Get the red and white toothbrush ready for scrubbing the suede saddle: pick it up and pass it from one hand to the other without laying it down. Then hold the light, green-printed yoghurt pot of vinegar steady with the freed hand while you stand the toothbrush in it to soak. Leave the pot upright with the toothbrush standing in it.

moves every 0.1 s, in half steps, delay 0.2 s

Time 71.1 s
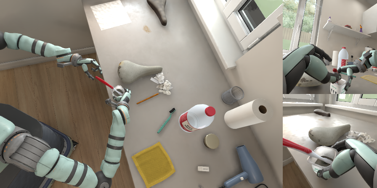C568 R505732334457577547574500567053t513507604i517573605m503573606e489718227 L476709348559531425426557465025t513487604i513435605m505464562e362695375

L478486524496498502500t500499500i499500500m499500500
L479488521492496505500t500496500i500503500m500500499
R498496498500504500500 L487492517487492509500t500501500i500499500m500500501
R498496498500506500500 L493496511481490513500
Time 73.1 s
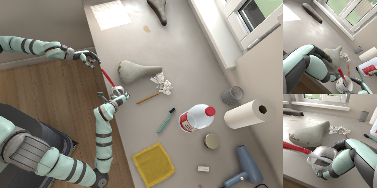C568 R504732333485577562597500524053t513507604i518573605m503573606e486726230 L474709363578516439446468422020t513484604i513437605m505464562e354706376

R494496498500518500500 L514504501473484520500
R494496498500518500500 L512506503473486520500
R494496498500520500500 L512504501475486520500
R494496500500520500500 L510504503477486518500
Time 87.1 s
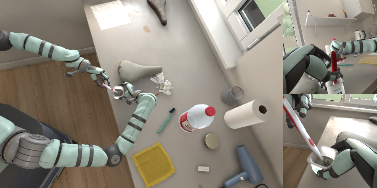C568 R506733336437577495492500600053t513507604i518573605m503573605e499710253 L486711336551559437421560491020t513483604i513438605m505464561e375682368

hold
hold
hold
hold
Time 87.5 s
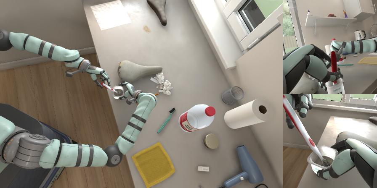C568 R506733336437577495492500600053t513507604i518573605m503573605e499710253 L486711336551559437421560491020t513484604i513437605m505464562e375682368

hold
hold
L494494500
L490490505
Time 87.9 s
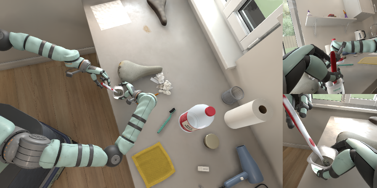C568 R506733336437577495492500600053t513507604i518573605m503573605e499710253 L486711336551559437421560491021t513484604i513437605m505464562e375682368

L485482513
L479476519
L474470524
L472464528
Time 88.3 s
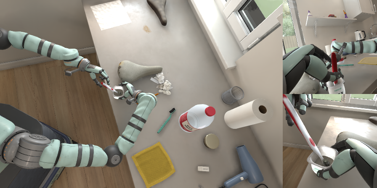C568 R506733336437577495492500600053t513507604i518573605m503573605e499710253 L485709338551559437421560491021t513484604i513437605m505464562e374681369

R498494498 L468458532
R498492498 L466452536
R500488498 L466450538
R502484498t499505500 L466450534
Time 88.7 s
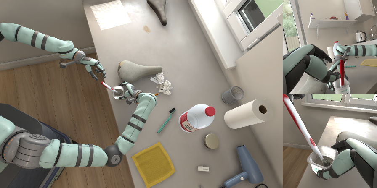C568 R506733336437577495492500600053t513507604i518573605m503573605e500710253 L480702344552559438421560491021t513484604i513437605m505464562e368674373

R506482496500504500500 L472460526
R511482491500508500500 L481472519
R519482489500512500500 L489484509
R525484486500514500500 L494492502
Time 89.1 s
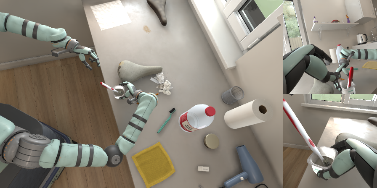C568 R507730336436577496493500600053t512507604i518573605m503573605e500709253 L473693352552559437421560491021t513484604i513437605m505464562e361666377

R529484484500516500500
R531482484500518500500e499498492
R531484486500518500500
R533486486500520500500t502505500
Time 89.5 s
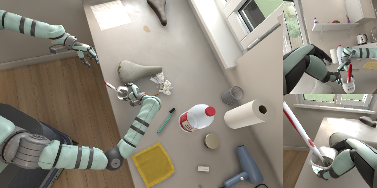C568 R513727333436577502503500600053t511507604i518572605m503573605e500707249 L472691354551559437421560491021t513484604i513437605m505464562e360665377

R537490487500524498500
R537492489500526500500
R539494489500528500500
R541494489500528498500
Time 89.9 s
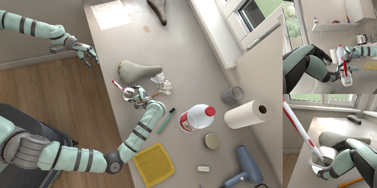C568 R521725331437577512519500598053t512507604i518572605m503573605e500706246 L472691354551559437421560491021t513484604i513437605m505464562e360665377

R540494491500528498500
R540494491500528500500
R540496491500528500500
R540496493500526500500
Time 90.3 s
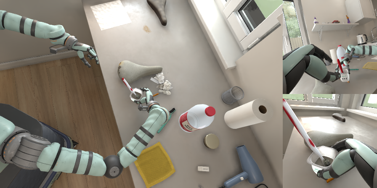C568 R531725330442577525540500592053t512507604i518572605m503573605e500704243 L472691354551559437421560491021t513484604i513437605m505464562e360665377

R540496493500526500500
R540496495500526498500
R542496495500524498500
R542496495500524500500
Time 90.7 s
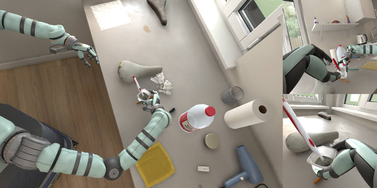C568 R540725329447577536557501582053t512507604i518572605m503573605e500703241 L472691354551559437421560491021t513484604i513437605m505464562e360665377

R540496495500524500500
R538498495500524498500
R538498497500522498500
R538498499502518500500
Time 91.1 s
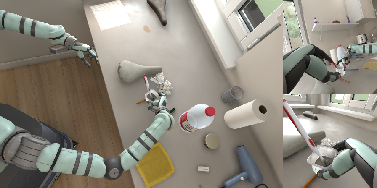C568 R551725328455577545571501570053t512507604i518572605m503573605e501702242 L472691354551559437421560491021t513484604i513437605m505464562e360665377

R534500500500516500500
R532502500500514498500
R532502502500512498500
R530504502500512500500
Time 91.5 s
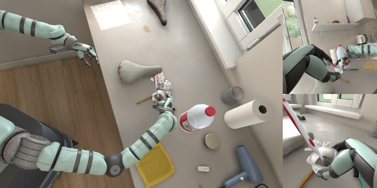C568 R560726328462577551581501559053t512507604i518572605m503573605e501702245 L472691354551559437421560491021t513484604i513437605m505464562e360665377

R530504502500512500500
R528504500500510498500
R526502500500508498500
R522504501500508498500
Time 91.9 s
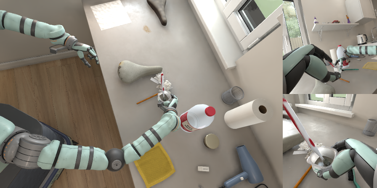C568 R568728329467577555586501552053t512507604i518572605m503573605e502701250 L472691354551559437421560491021t513484604i513437605m505464562e360665377

R514508501
R508508499500504500500
R504506500500502500500
R500504500
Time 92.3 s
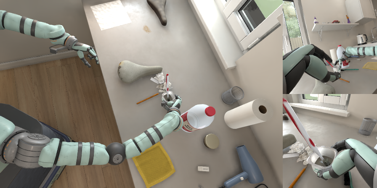C568 R573730329470577556588500547053t512507604i518572605m503573605e502701256 L472691354551559437421560491021t513484604i513437605m505464562e360664377

R498504500
R498502498
R496500498
R496498498
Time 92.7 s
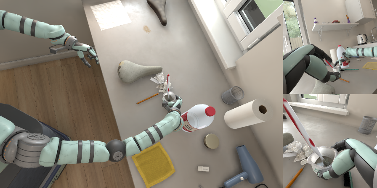C568 R575732330470577556588500547053t512507604i518572605m503573605e502701259 L472691354551559437421560491021t513484604i513437605m505464562e360664377

hold
hold
hold
hold
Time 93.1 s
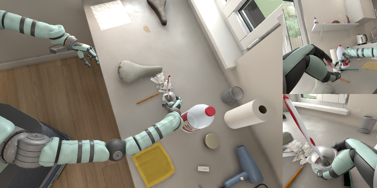C568 R575733330470577556588500547053t513507604i518572605m503573605e502702259 L472691353551559437421560491021t513484604i513437605m505464562e360665377

R496498498t501504500i499497500
Rt500501500i500499500
Rt500499500i500501500m500501500
Rt500499500i500501500m500502500
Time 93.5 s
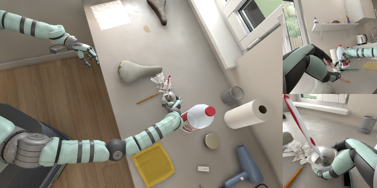C568 R575733330470577556588500547053t513507604i518573605m503573605e502702259 L472691354551559437421560491021t513484604i513437605m505464562e360665377

Rt500498500i500502500m500503500
Rt500497500i500502500m500503500
Rt500494500i500505500m500506500
Rt500489500i500510500m500510500
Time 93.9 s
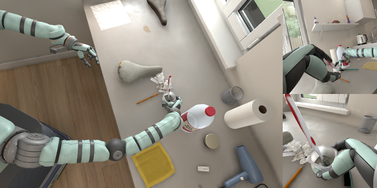C568 R575733330470577556588500547057t513505604i518574605m503575605e502702259 L472691354551559437421560491021t513484604i513437605m505464562e360665377

Rt500487499i500513499m500512501
Ri500509499
hold
hold
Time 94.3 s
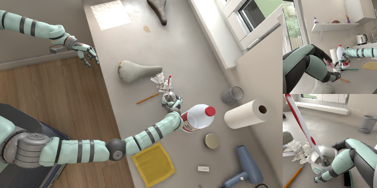C568 R575733330470577556588500547079t513494604i518585605m503585605e502702259 L472691354551559437421560491021t513484604i513437605m505464562e360665377

hold
hold
hold
hold
